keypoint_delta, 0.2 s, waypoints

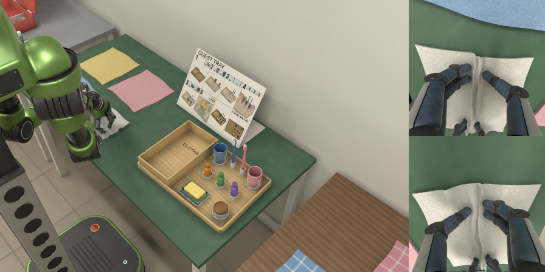R -455 1294 1296, 0 100 0, -71 0 -70, 19, tips 0 -18 144, 12 18 146, -12 18 146. L -574 1294 1416, 0 100 1, 71 -1 71, 18, tips 0 18 144, 12 -18 146, -12 -17 145. Base. Camera 1312, 0 72 69, 100 0 0

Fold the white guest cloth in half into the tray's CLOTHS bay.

R501503500506500505494500494t500495501i500503501m500503501 L501503500495500495501499502t500497499i500502500m500501500 B500500500
